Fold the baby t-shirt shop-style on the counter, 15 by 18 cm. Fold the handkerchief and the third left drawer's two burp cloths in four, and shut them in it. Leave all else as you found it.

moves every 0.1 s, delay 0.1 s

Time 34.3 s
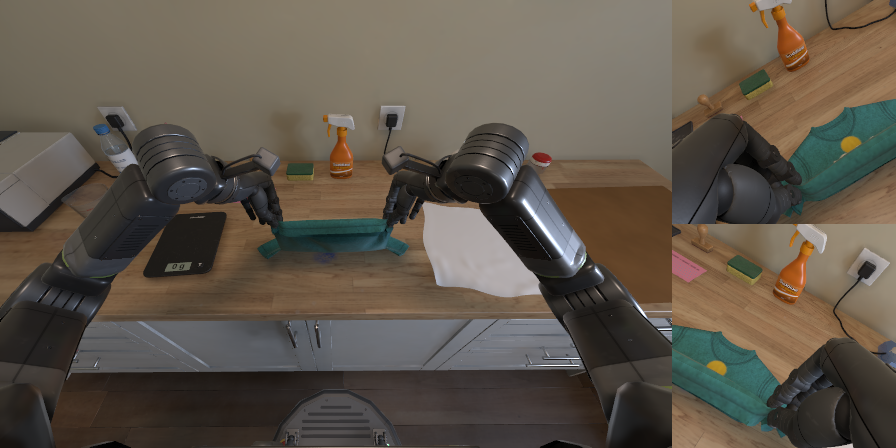C548 R524587336474596493493505600000t515540625i522553626m503548625r488547622l472549609e598587294 L466587336527596493492495400000t516461624i522448626m503454625r488453622l472451609e392586292 E500548

R502463494497497511500e513476503 L498464494497503490500e489479502
R501463492497497511500 L498463493497503489500e490481501
R501466489496497511500 L498465490497503489500
R502468487496498512500e508488498 L498467486497502489500
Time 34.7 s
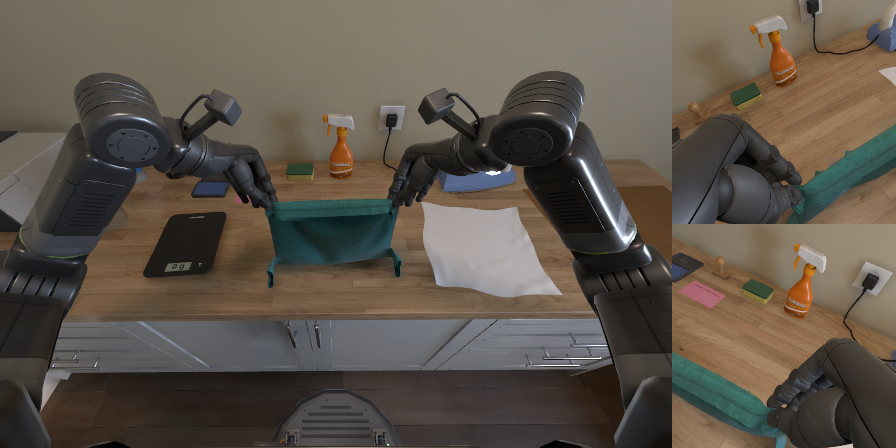C548 R524572333460591488488508599000t515540625i522553626m503548625r488547622l472549609e601580295 L466572333540591488487492401000t516461624i522448626m503454625r488453622l472451609e389579293 E500548

R502471481497499511500e516486493 L499471480497502489500
R502474475498499510500e515489492 L500475475497501489500
R502479473498499509500 L500480473497501491500
R501484475498499508500 L499483475498501493500
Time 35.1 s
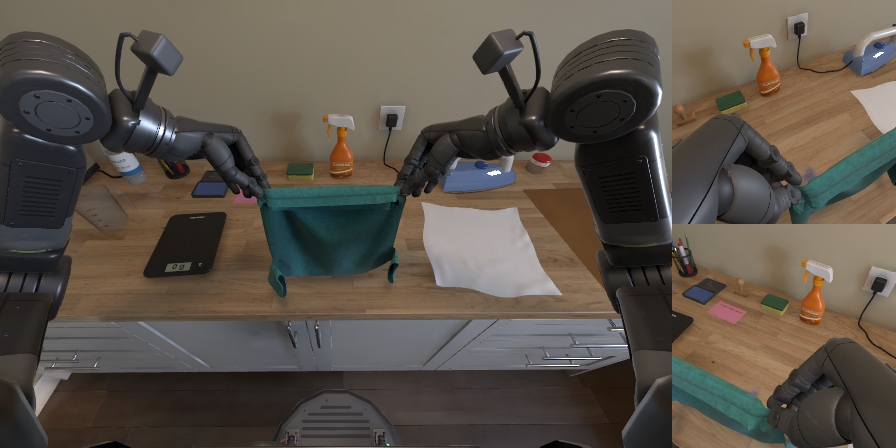C548 R525561325447583484485510598000t515540625i522553626m503548625r488547622l472549609e607575292 L466561325553583483484490402000t516461624i522448626m503454625r488453622l472451609e387578291 E500548

R500488480498499506500 L499488479499501494500
R500492484499499504500 L499492484499501496500
R500495491499500502500 L499496491
L500497497499500499500
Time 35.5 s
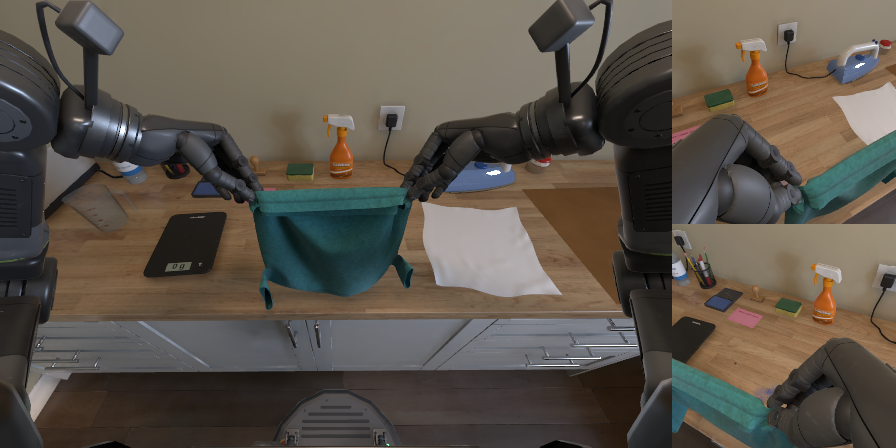C548 R524557319442579482483510598000t515540625i522553626m503548625r488547622l472549609e608575291 L466557318558579481483490402000t516461624i522448626m503454625r488453622l472451609e385577290 E500548

hold
hold
hold
hold
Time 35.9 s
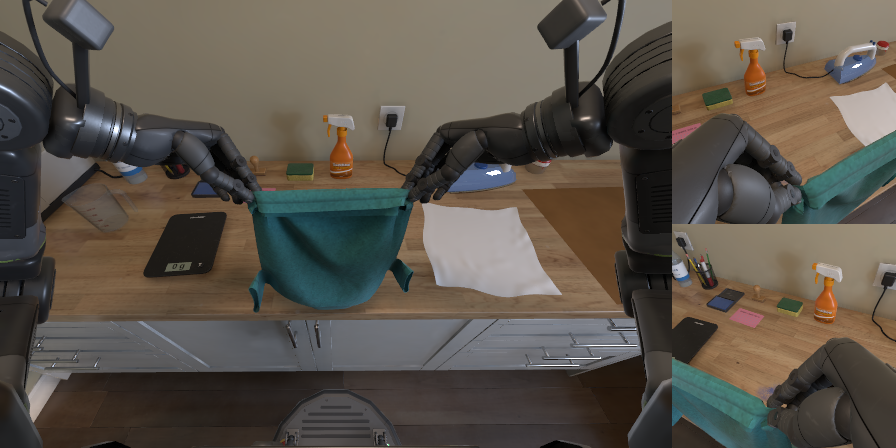C548 R524556318441579481483511598000t515540625i522553626m503548625r488547622l472549609e608575291 L466556318559578481483489402000t516461624i522448626m503454625r488453622l472451609e385577290 E500548

hold
hold
hold
hold
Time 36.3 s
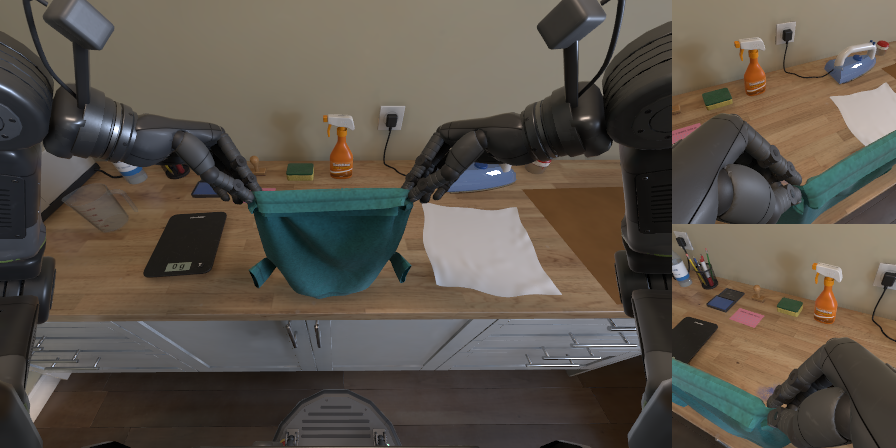C548 R524556318441579481483511598000t515540625i522553626m503548625r488547622l472549609e608575291 L466556318559578481482489402000t516461624i522448626m503454625r488453622l472451609e385577290 E500548

hold
hold
hold
hold
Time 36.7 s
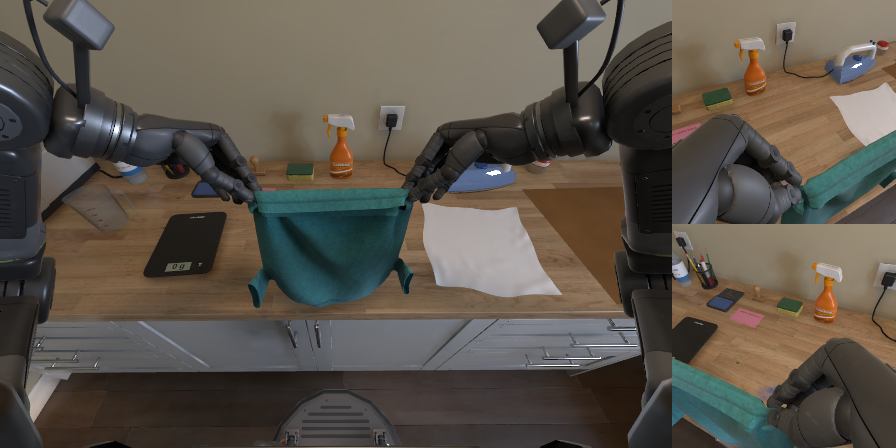C548 R524556318441579481483511598000t515540625i522553626m503548625r488547622l472549609e608575291 L466557318559578481482489402000t516461624i522448626m503454625r488453622l472451609e385577290 E500548

hold
hold
hold
hold
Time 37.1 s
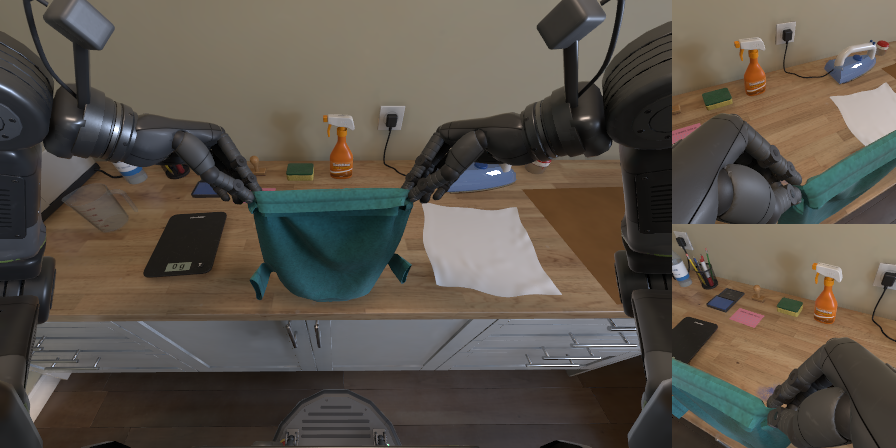C548 R524557318441579481483511598000t515540625i522553626m503548625r488547622l472549609e608575291 L466557318559578481482489402000t516461624i522448626m503454625r488453622l472451609e385577290 E500548

hold
hold
hold
hold
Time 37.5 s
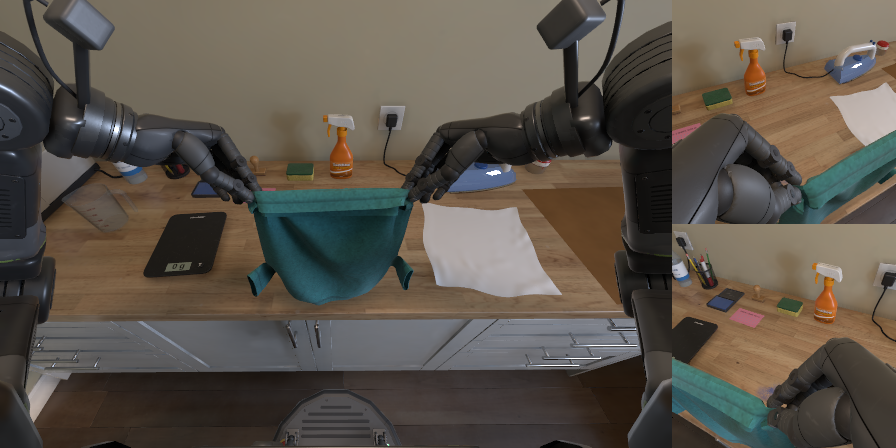C548 R524557318441579481483511598000t515540625i522553626m503548625r488547622l472549609e608575291 L466557318559578481482489402000t516461624i522448626m503454625r488453622l472451609e385577290 E500548

R501503502 L500503502501500501500
R501508506501500498500 L500508506501500502500
R500514512501501497500 L500513512501499503500
R499517516501501496500 L500516517501499504500
